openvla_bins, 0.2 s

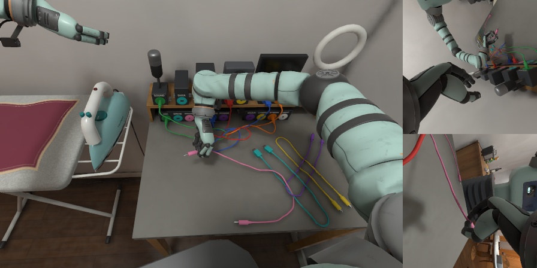R -14 60 591, -43 72 54, 39 69 -61, 0, tips 15 30 90, 16 45 92, 6 37 56. L -244 -232 456, 43 -23 87, -85 -44 30, 20, tips 13 -23 105, 18 -55 105, 4 -56 105. Base. Head -19 46. Camera 606, 3 -61 -79

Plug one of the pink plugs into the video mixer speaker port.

111 113 135 127 141 143 0 128 129 128 128 128 128 128 128 127 128 128 128 128 128 128 64 128 128 128 128 128 128 128 128 128 128 128 128 128 128
